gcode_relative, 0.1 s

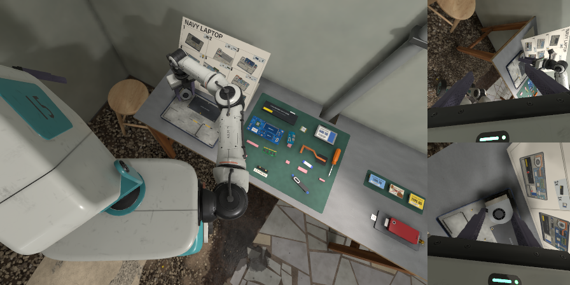R 587 -81 33, 0 0 -100, 46 -89 0, 64. L 445 368 261, 29 -60 -74, 47 -59 66, 128. Base. Camera 22 -188 940, 32 -3 -95, -2 -100 3

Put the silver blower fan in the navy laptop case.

T1 G91 G1 X0.5 Y0.0 Z-1.1 A0.0 B0.0 C0.0 S55.3
